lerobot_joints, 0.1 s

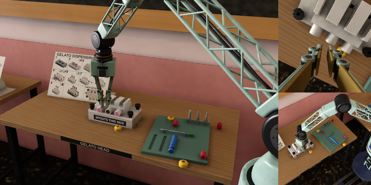R joints 28 51 84 0 44 42, 827 -423 144, 1 -1 -100, -94 -34 -1, 14. Torso joints 229. Base. Camera 206 712 765, 32 -86 -40, -93 -36 2
{"j1.pos": 28.0, "j2.pos": 50.8, "j3.pos": 84.1, "j4.pos": 0.0, "j5.pos": 44.3, "j6.pos": 42.3, "grip.pos": 8, "t1.pos": 228.7, "forward.pos": 0.0, "left.pos": 0.0, "turn_left.pos": 0.0}

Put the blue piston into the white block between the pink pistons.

{"j1.pos": 29.3, "j2.pos": 48.4, "j3.pos": 89.2, "j4.pos": 0.1, "j5.pos": 42.3, "j6.pos": 23.4, "grip.pos": 10, "t1.pos": 228.7, "forward.pos": 0.0, "left.pos": 0.0, "turn_left.pos": 0.0}
